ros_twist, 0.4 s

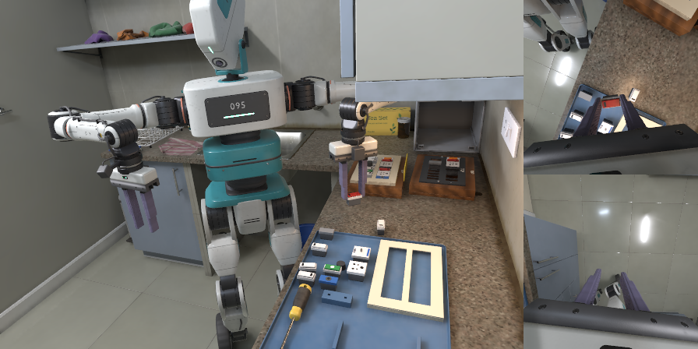R 420 -301 174, 0 0 -100, -61 -79 0, 46. L 362 300 138, 0 -1 -100, -6 100 -1, 44. Base. Camera 1340 -59 666, -92 8 -39, 14 98 -11

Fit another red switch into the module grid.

right_twist: {linear: {x: 0.000, y: 0.000, z: 0.000}, angular: {x: 0.00, y: 0.00, z: 0.00}}
right_gripper: {position: 0.046}
left_twist: {linear: {x: -0.121, y: 0.266, z: 0.000}, angular: {x: 0.00, y: 0.00, z: 1.44}}
left_gripper: {position: 0.034}
cmd_vel: {linear: {x: 0.000, y: 0.000}, angular: {z: 0.000}}
